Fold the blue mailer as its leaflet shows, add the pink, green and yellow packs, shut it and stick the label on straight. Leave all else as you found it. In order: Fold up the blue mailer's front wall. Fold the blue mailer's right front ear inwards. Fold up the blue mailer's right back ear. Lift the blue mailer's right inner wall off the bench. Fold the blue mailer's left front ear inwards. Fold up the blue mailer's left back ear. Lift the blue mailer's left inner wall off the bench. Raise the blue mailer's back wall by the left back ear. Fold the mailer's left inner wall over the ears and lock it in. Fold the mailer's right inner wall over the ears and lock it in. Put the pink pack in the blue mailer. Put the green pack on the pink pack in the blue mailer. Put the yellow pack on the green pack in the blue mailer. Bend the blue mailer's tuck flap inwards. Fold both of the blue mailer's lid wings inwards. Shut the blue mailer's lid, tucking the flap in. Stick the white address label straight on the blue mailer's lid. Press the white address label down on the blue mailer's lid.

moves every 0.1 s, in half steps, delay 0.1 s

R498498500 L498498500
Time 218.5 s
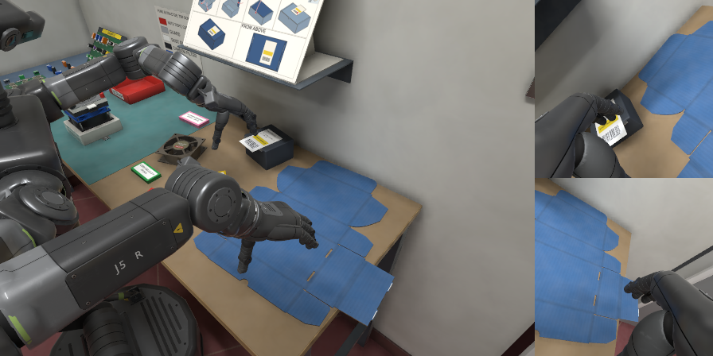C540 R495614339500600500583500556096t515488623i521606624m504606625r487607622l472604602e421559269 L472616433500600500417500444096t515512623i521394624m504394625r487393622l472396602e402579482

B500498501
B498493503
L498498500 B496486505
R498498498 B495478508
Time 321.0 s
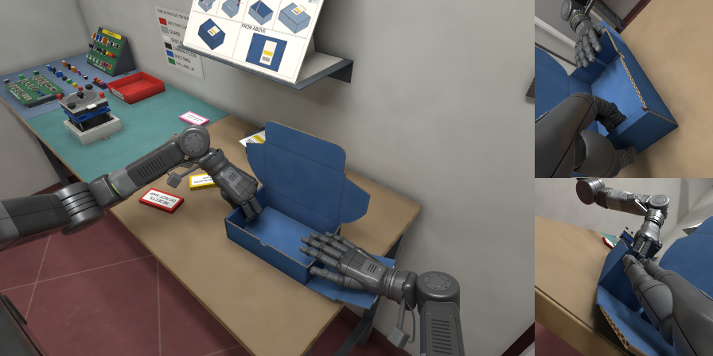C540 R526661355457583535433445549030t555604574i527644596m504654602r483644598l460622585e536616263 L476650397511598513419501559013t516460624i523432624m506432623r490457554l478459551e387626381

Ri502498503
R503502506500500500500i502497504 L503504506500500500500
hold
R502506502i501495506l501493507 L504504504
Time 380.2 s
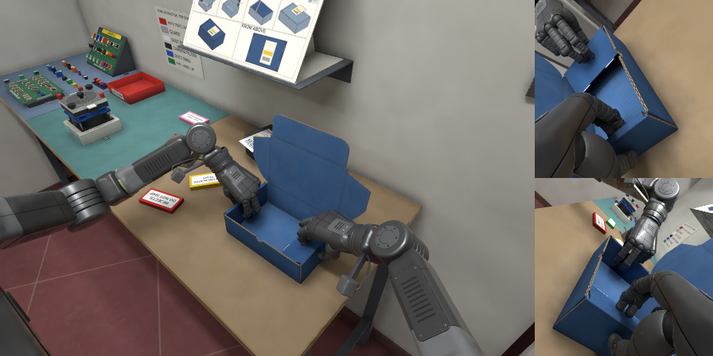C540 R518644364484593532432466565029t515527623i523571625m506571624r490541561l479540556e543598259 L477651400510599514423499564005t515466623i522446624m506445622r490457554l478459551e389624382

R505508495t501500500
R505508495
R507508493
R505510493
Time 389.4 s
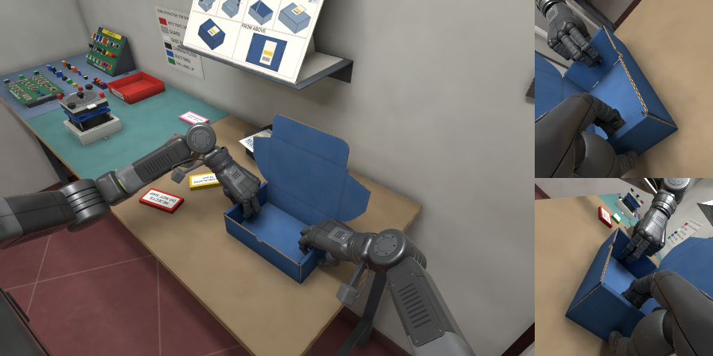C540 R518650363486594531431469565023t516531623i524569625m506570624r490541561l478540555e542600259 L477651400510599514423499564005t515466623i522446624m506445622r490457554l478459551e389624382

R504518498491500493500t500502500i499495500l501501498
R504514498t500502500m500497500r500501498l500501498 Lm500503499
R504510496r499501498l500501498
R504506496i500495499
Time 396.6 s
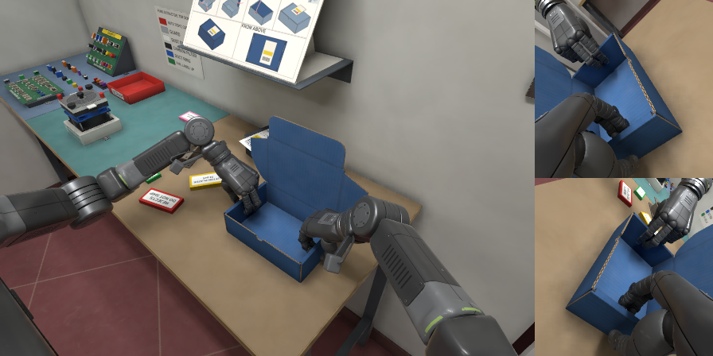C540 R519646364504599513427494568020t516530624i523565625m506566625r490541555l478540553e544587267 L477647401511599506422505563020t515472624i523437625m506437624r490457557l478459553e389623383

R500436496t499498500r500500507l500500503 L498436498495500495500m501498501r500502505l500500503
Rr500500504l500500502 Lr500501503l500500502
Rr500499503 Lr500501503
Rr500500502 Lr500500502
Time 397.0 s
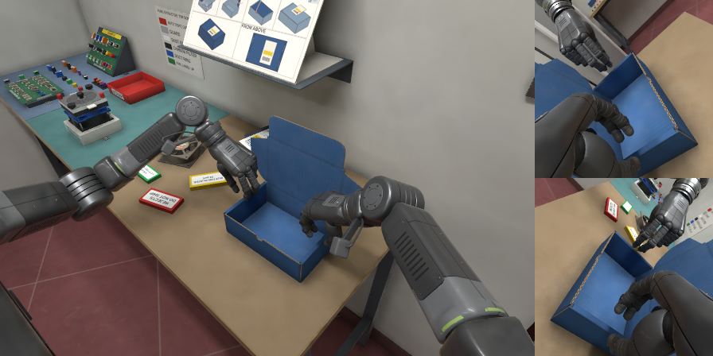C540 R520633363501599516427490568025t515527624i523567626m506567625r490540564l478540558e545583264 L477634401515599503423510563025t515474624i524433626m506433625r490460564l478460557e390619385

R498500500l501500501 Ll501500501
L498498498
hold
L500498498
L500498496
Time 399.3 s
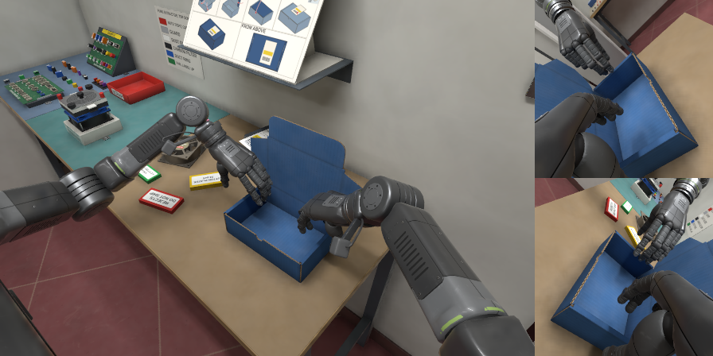C540 R520634363501599516427490568067t515506626i523591627m506585628r489541593l480537575e545583264 L477634400515599503423510563096t515512623i521394624m504394625r487393621l472396602e390619385

Rt500487497i499510497r499551517l491559520
Rr500527501l496544498
Rr500513498l501517494
Ri500503499l501508496
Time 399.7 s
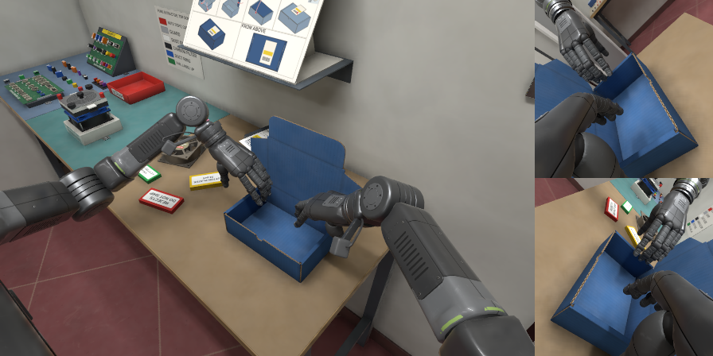C540 R520634363501599516427490568096t515488623i521602625m504606625r487602623l471599605e545583264 L477634400515599503423510563096t515512623i521394624m504394625r487393621l472396602e390619385

hold
hold
hold
hold
Le491486511
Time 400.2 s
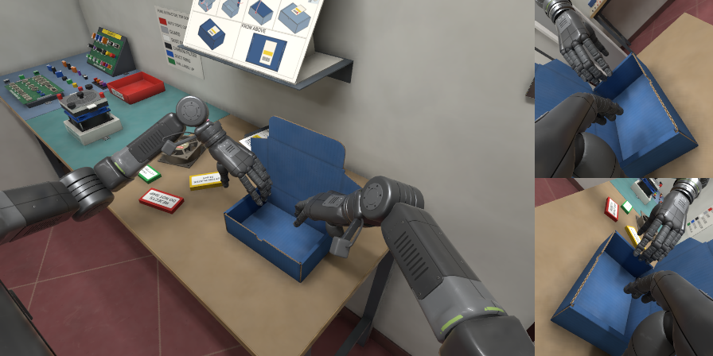C540 R520634363501599516427490568096t515488623i521604625m504606625r487607622l472604602e545584264 L477634400515599503423510563096t515512623i521394624m504394625r487393621l472396602e390619385

Re500494502 Le478472521
Le473460527
L498498500e473458525
Le476458523
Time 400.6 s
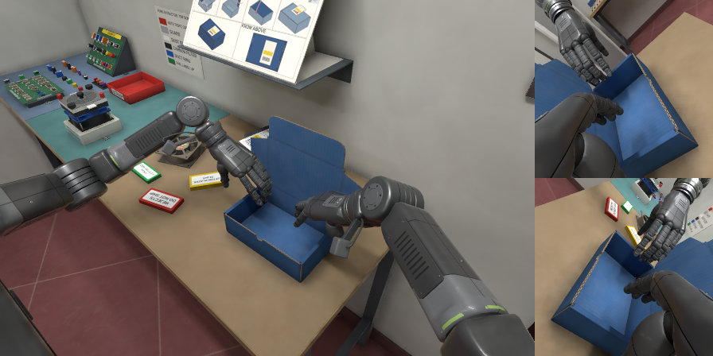C540 R520634363501599516427490568096t515488623i521604625m504606625r487607622l472604602e545583265 L477634400515599503423510563096t515512623i521394624m504394625r487393621l472396602e387615388

Le478458521
hold
hold
hold
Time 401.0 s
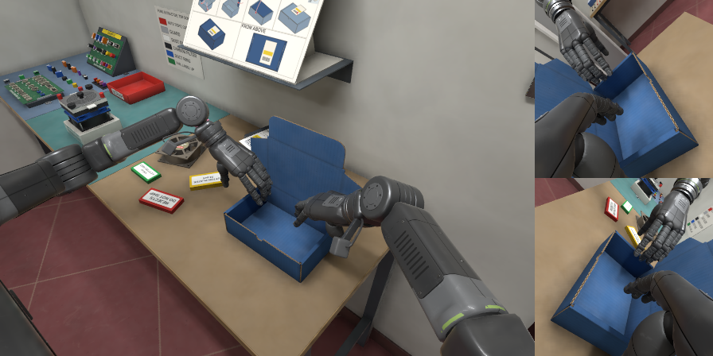C540 R520634363501599516427490568096t515488623i521604625m504606625r487607622l472604602e545583265 L477634401515599503423510563096t515512623i521394624m504394625r487393621l472396602e383608392

hold
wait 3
R508486483502512502500 L480486504500488498500
R516476464506524501500 L461476513499476494500
R524476449508534501500 L444476519501466492500
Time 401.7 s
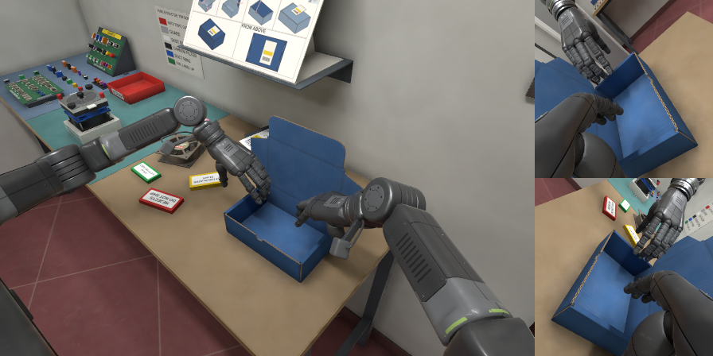C540 R521633362501599516431489571096t515488623i521605625m504606625r487607622l472604602e545582263 L475633401516599504420511559096t515512623i521394624m504394625r487393621l472396602e382608392

R524486443508536501500 L438486521501462490500e409498497
R526494443508538501500 L436494524501460490500
R526496445510538501500 L438498523499462490500
R526498447510538501500e495486422 L440498523499462492500
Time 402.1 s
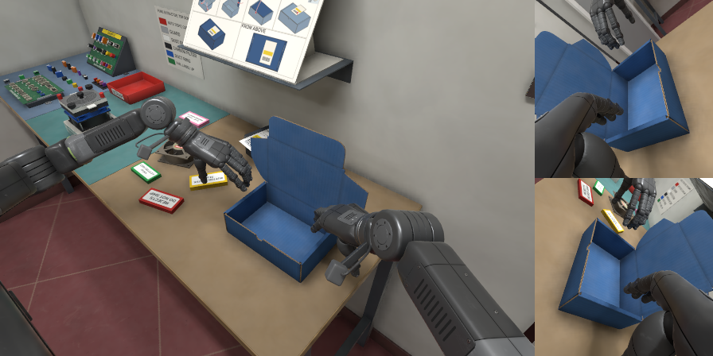C540 R526630351505598521450484585096t515488623i521605625m504606625r487607622l472604602e547580247 L464631406521597509409516538096t515512623i521394624m504394625r487393621l472396602e364607391

R524498449508536501500 L444496521499464492500
R516496466506524501500 L461496513501476494500
R506498483
R502500496500502500500
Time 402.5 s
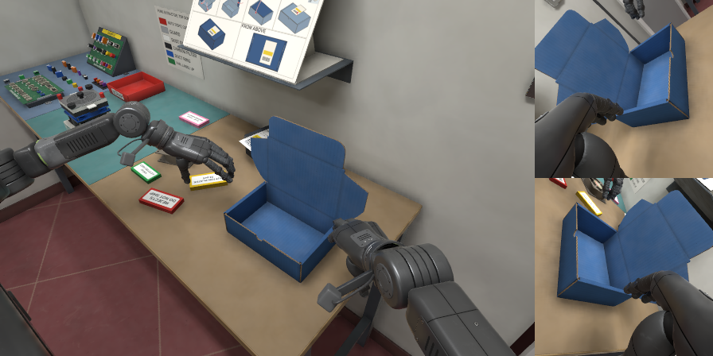C540 R530630343509596525468479592096t515488623i521605625m504606625r487607622l472604602e546578234 L455630409523596513404521519096t515512623i521394624m504394625r487393621l472396602e349606388

hold
hold
hold
hold
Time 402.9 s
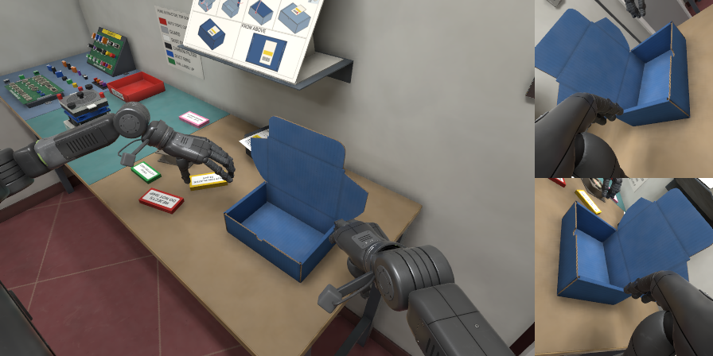C540 R530630343510596525468479593096t515488623i521605625m504606625r487607622l472604602e546578233 L455631409523596513404520519096t515512623i521394624m504394625r487393621l472396602e349606387

R498496498
R498496498
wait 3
B500503498
B500511492
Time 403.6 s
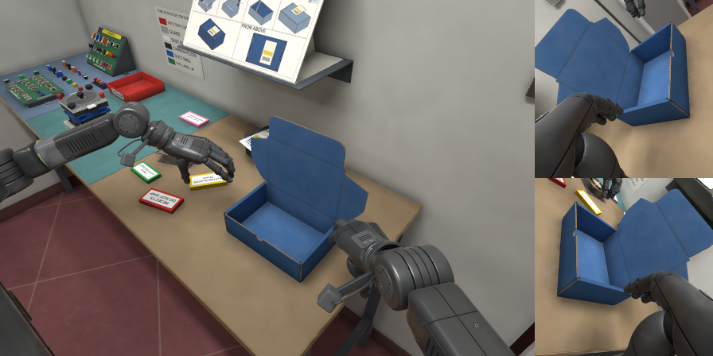C540 R530630343510596525468479592096t515488623i521605625m504606625r487607622l472604602e546578233 L455631409523596513404520519096t515512623i521394624m504394625r487393621l472396602e349606387

B500522484
B500534476
B501545469
B501554463
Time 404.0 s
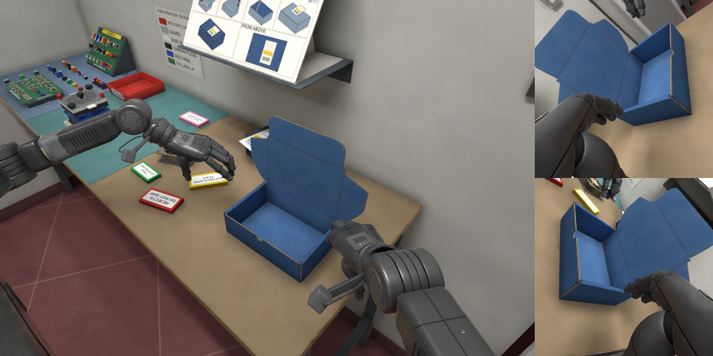C540 R527630343510596525472479594096t515488623i521605625m504606625r487607622l472604602e537578233 L455630412523596512405520523096t515512623i521394624m504394625r487393621l472396602e347606395

B501559459
B502562456
B502563454
B502563455
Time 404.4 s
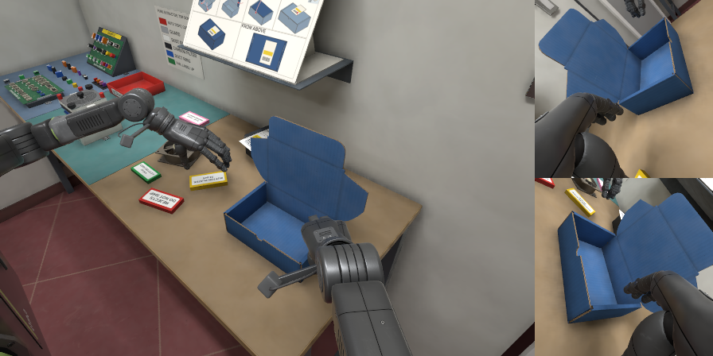C540 R515630346514596523483479596096t515488623i521605625m504606625r487607622l472604602e513578235 L451630423525596509408521534096t515512623i521394624m504394625r487393621l472396602e344606419

B502560458
B502554463
B501545468
B500535474
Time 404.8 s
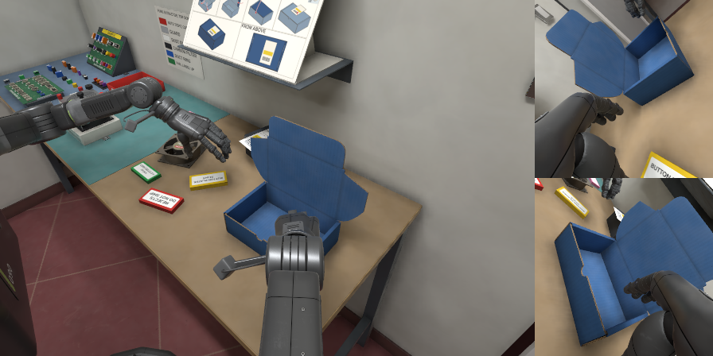C540 R504630350516596521496479598096t515488623i521605625m504606625r487607622l472604602e488578240 L450631435526596506413521545096t515512623i521394624m504394625r487393621l472396602e343606444

B500524482
B500512491
hold
hold
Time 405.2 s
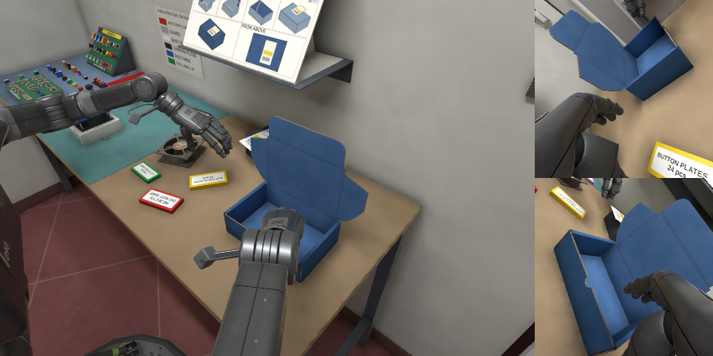C540 R499630352518596520501479598096t515488623i521605625m504606625r487607622l472604602e477578243 L451631440526596504416521550096t515512623i521394624m504394625r487393621l472396602e345606455

hold
hold
hold
hold
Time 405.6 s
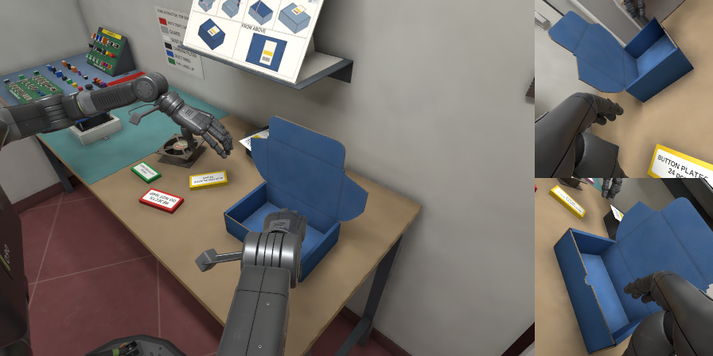C540 R500630351517596520501479598096t515488623i521605625m504606625r487607622l472604602e477578243 L451630439526596505416520550096t515512623i521394624m504394625r487393621l472396602e344606455

hold
hold
hold
hold
hold
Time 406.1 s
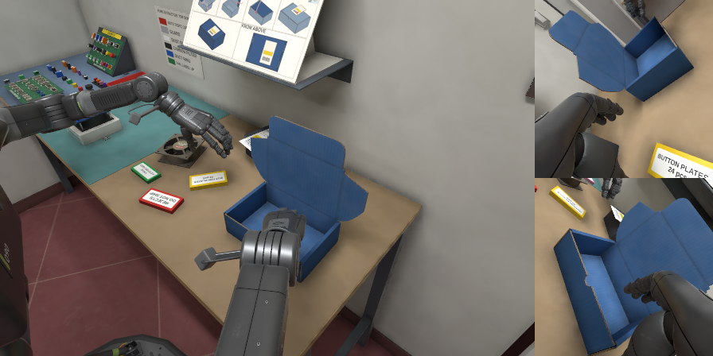C540 R500630352517596520501479598096t515488623i521605625m504606625r487607622l472604602e477578243 L451631439526596505416520550096t515512623i521394624m504394625r487393621l472396602e344606455

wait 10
R535498488500488500500t500509502i500496501m500497500r500496500l500498501 L488498534498486502500t500492501i500507501m500503500r500504500l500502501
R574498475500476500500t500515502i500491501m500491500r500491500l500494503 L480498567496470504500t500490501i500509501m500509500r500509500l500506503
R601498468500470500500t500517501i500489500m500488500r500488500l500492504 L472498590495460505500m500511500r500511500l500508504
R603498468500466500500t500512500m500488500r500488500 L472498592493460505500t500495500i500505500m500505500r500505500
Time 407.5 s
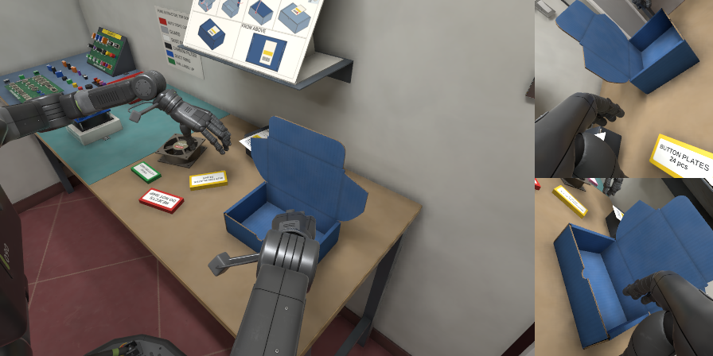C540 R504630350516596521497480598096t515492624i521601626m504605625r487605622l472603603e477579243 L450631443525597505413520545096t515508624i521398625m504395625r488395622l472397603e342605455

R605498466500464500500t500510500i500492499m499488500r500488500l500495502 L471498594493460505500i500501500m500499500r500503500
R601496468502466498500t500512500i500489500m499488500r500488500l501493503 L471498594495460505500i500501500m500501500
R568496478502478498500t500515500i500487500m500488500r500488500l500488503 L471498594495458505500
R531496488502490498500t500512500i500488500m500488500r500488500l500485502 L471496594495458507500m500503500r500501500
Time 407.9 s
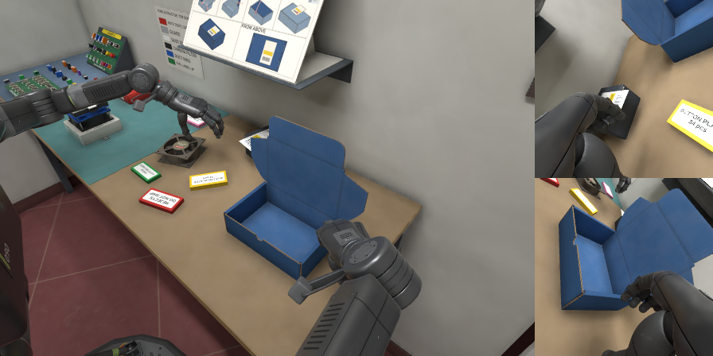C540 R526630344510597524473479594062t515511625i521587625m504587625r487587622l472594607e481584252 L444631463519598507403518516083t515501624i521404625m504402625r488404621l472404606e336602455

Rt500509500i500488500m500488500r500488500l500487500 L469498594495458507500
Rt500502500i500493500m500490500r500493500l500490499 L468498592495460507500
Rt500502500i500495500m500495500r500495500l500496500 L471498594495458505500
Rt500502500m500499500r500496500l500495500 L473498594495458505500
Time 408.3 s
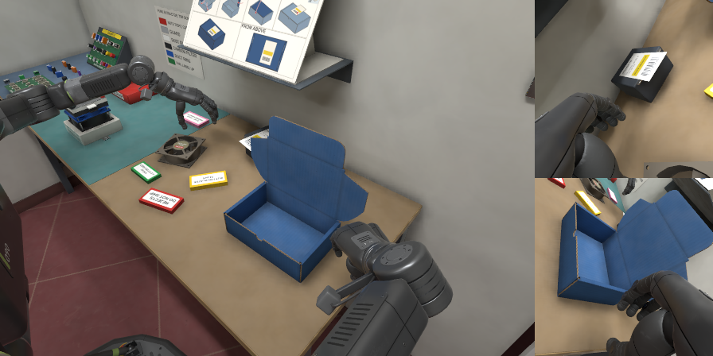C540 R530630343510596525469479593035t515523625i521573625m504573625r487573622l472577609e482584255 L438631482513599507402514488081t515501624i521405625m504405625r488404621l472404606e334599456

Rt501516496i500491498m500497499 L473498594495460505500
Rt500502500i500499500m500499500 L472498592495460507500
Rt500498500i500500501m500499500 L472496592495460507500e525490505
Ri500503501 L470498592495458507500
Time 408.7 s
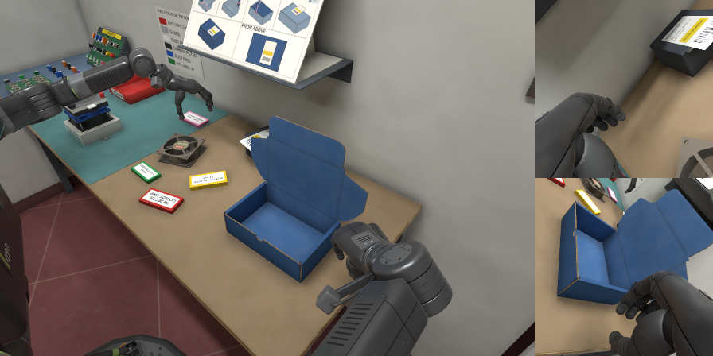C540 R530630343510596525469479593021t515532623i521566624m504569625r487570622l472572609e482584255 L432631500508600505408509461081t515501624i521405625m504405625r488404621l472404606e336599456

L471498594495458505500
L471498594495458505500
L471496594495460507500
L472498590495462507500
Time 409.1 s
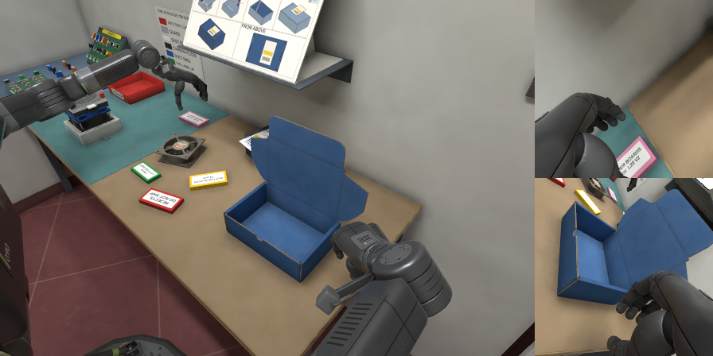C540 R530630343510596525469479593030t515525624i521569625m504570625r487569622l472572609e482584255 L426631518503600502422504437081t515501624i521405625m504405625r488404621l472404606e343597457

L481498561498474504500
hold
hold
hold
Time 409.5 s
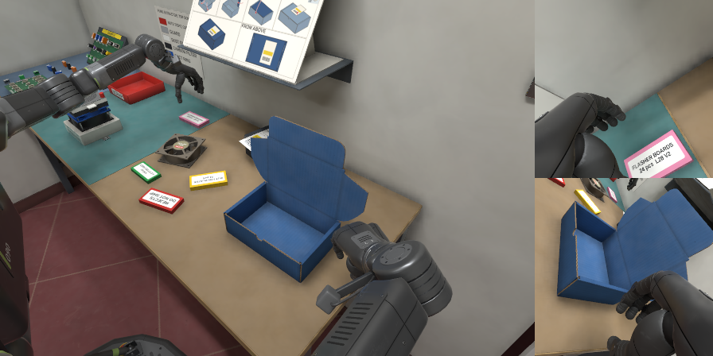C540 R530630343510596525469479593030t515525624i521569625m504570625r487569622l472572609e482584255 L422631531500600499435500424081t515501624i521405625m504405625r488404621l472404606e352595458

L500496498500500500500
hold
hold
hold
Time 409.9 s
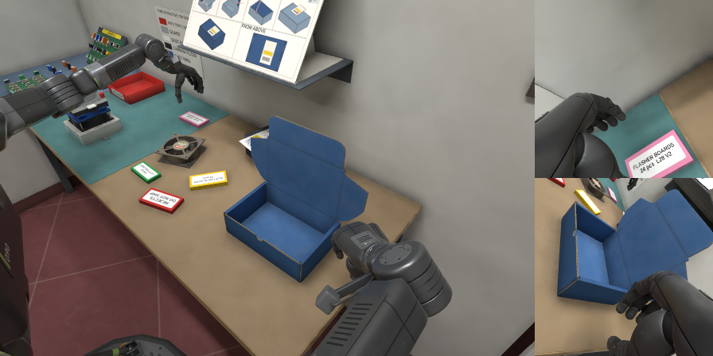C540 R530630343510596525469479593030t515525624i521569625m504570625r487569622l472572609e482584255 L422631531500600500435500424081t515501624i521405625m504405625r488404621l472404606e352595458

hold
hold
L500496498
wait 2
L498534498i500501500m500501500
L498570498
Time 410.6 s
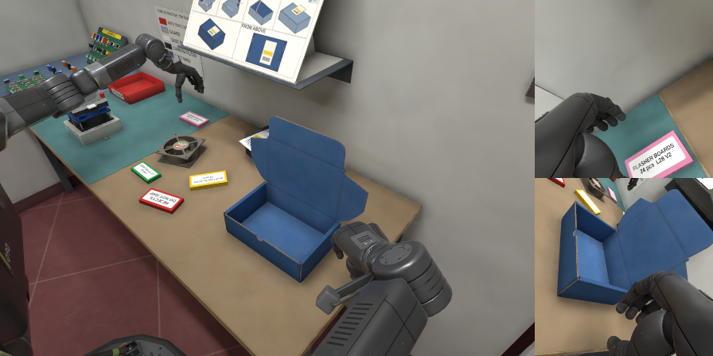C540 R530630343510596525469479593030t515525624i521569625m504570625r487569622l472572609e482584255 L423631531500600500435500424081t515501624i521405625m504405625r488404621l472404606e352595458

L496596498500498500500
L498590500
L498580498
L500560498
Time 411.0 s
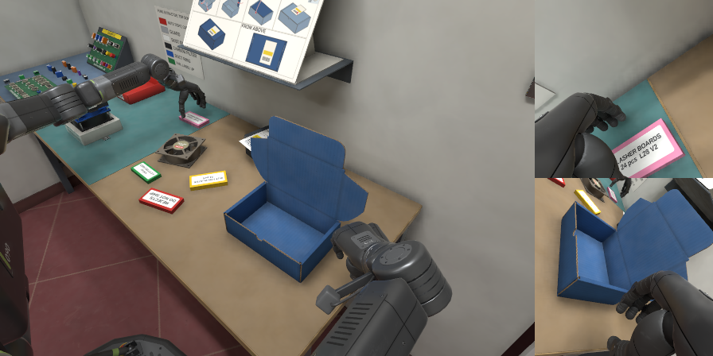C540 R530630343510596525469479593030t515525624i521569625m504570625r487569622l472572609e482584255 L422647531500600500436500423080t515501624i521406625m504406625r488404621l472404606e352601456

L500534498
hold
L498498498
L498496498t500495500i500504500m500502500r500503500l501511503
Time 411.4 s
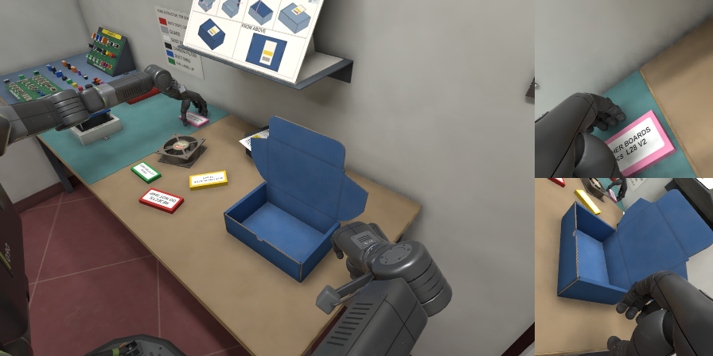C540 R530630343510596525469479593030t515525624i521569625m504570625r487569622l472572609e482584255 L422655531500600500436500423080t515501624i521406625m504406625r488404621l472404606e354604455

Lt500493500i500506500m500505500r500505500l501513503
Lr500505500
Lt500494500i500506500m500505500r500505500l500506500
Lt500494500i500506500m500505500r500505500l500504500
